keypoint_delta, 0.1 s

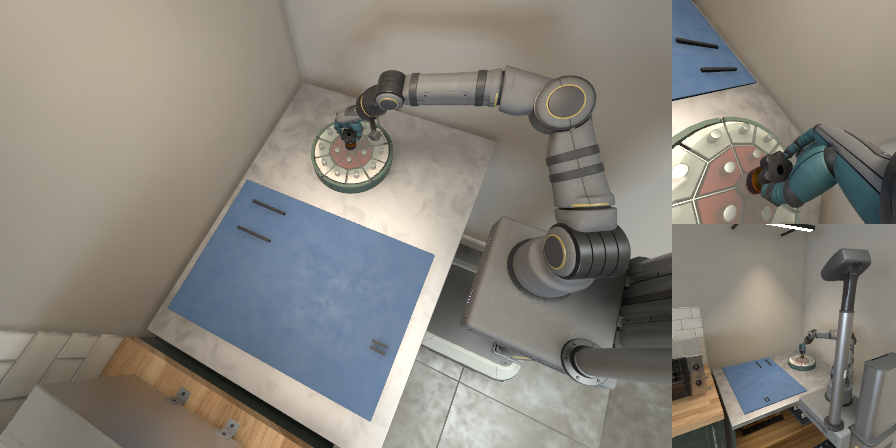R -41 736 545, 0 100 2, -93 -1 38, 20, tips 13 16 105, 13 61 105, 5 37 55. Base. Camera 855, -10 93 36, 99 10 0

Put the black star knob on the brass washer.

R500503500487499505514499494t501505499i500496499m500501500 B500500500
